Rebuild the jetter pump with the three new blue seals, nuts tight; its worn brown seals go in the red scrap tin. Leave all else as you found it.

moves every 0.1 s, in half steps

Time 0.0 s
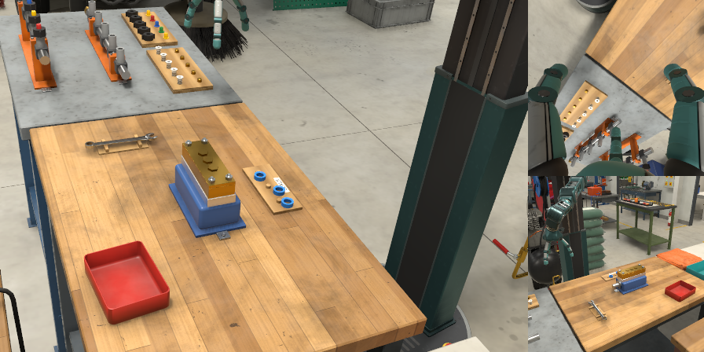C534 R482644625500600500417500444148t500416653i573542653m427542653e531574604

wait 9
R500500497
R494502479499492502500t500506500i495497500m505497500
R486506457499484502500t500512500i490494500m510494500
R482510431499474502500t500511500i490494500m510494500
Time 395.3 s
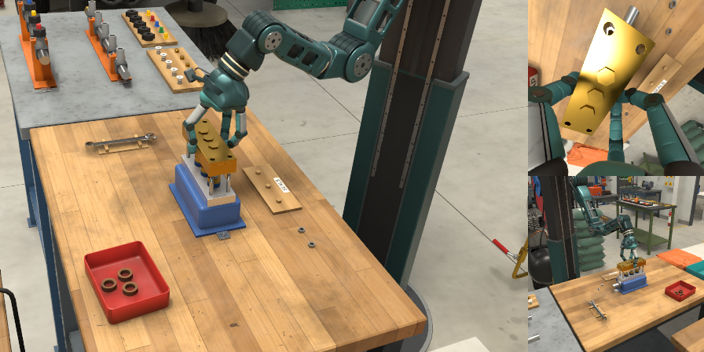C534 R492665522501600501592499540034t500437652i506503647m494503647e557631567

hold
hold
hold
R505484504
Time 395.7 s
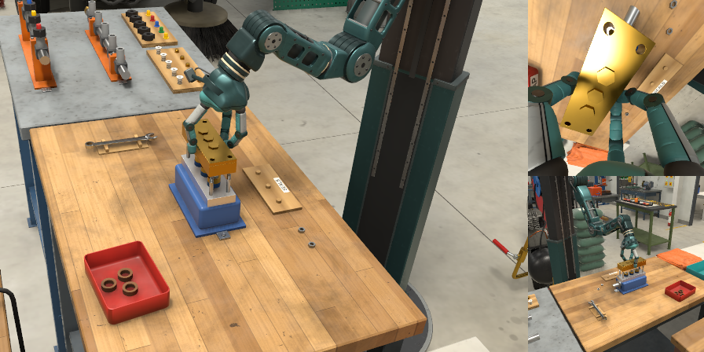C534 R492665522501600501592499540034t500437652i506503647m494503647e557631567

hold
hold
hold
R503486503
R503488503
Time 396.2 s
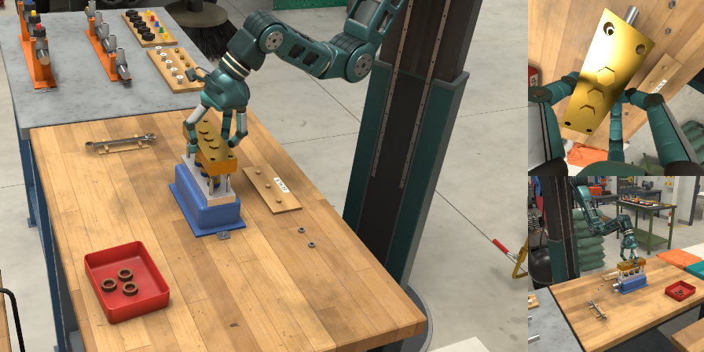C534 R493664522501600501592499540034t500437652i506503647m494503647e557631567

R503492503499502504500
R503494503
R503494503499500504500
R503496503
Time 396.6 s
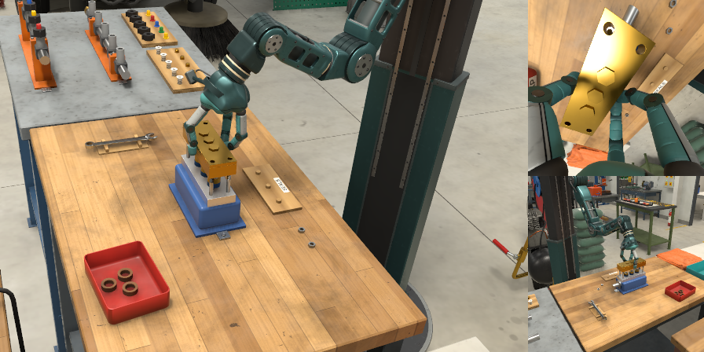C534 R493666522500600502592499539034t500437652i506503647m494503647e557631567

R503498503
R503498503
R503494503
R503492503
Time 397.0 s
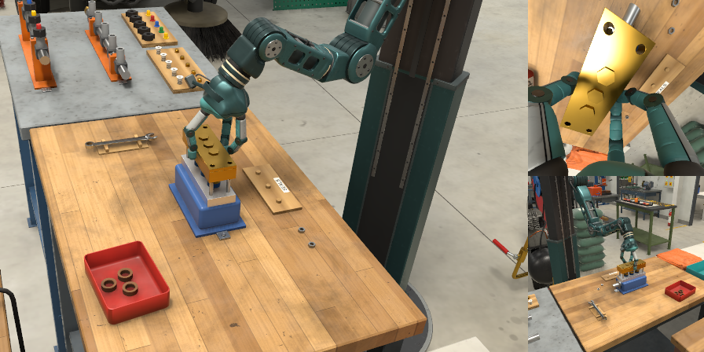C534 R493668522500600502592499539034t500437652i506503647m494503647e558632567

hold
hold
hold
R503488503
R504492501
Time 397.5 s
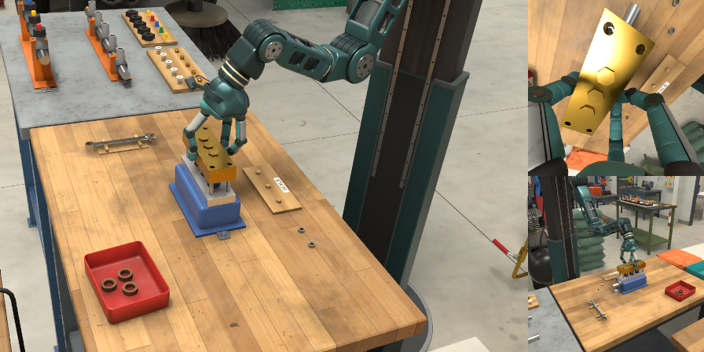C534 R493669522500600502592499539034t500437652i506503647m494503647e558632567

R504498501
R503500503
R503502503
R503502503
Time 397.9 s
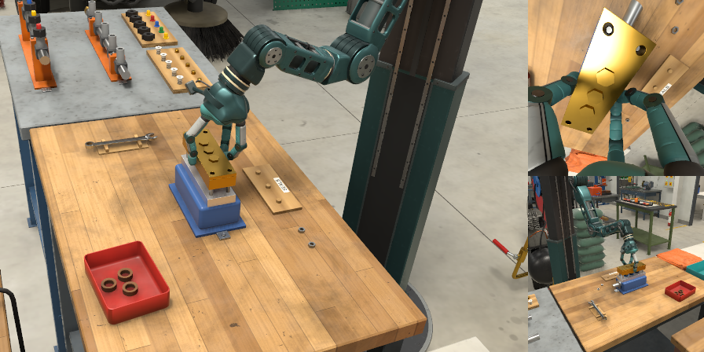C534 R493672522500600502592499540034t500437652i505503647m494503647e559632568

R503500503
R503496503
hold
hold
hold
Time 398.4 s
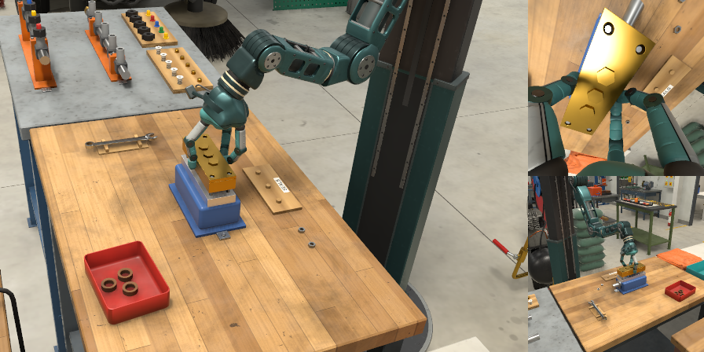C534 R493674522501600502592499539034t500437652i505503647m494503647e559633568

hold
R502488501
R502490501
R503494503
